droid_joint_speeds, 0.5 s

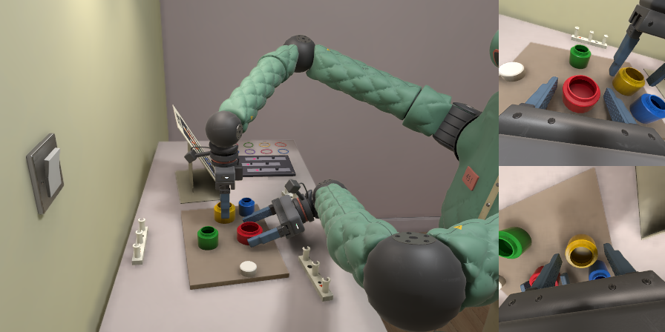R joints 113 33 -114 102 -73 76 -118, 778 -96 51, 0 0 -100, 0 -100 0, 76. L joints 99 28 -110 129 -159 95 110, 720 1 34, 92 5 -38, 5 -100 0, 83. Torso joints 451. Camera 814 861 597, -9 -91 -41, -100 9 2

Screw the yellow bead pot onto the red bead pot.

[-0.01, 0.00, -0.01, 0.00, -0.01, -0.01, 0.00, 0.53, -0.02, -0.01, -0.01, -0.01, -0.02, 0.00, 0.01, 0.49, 0.002]
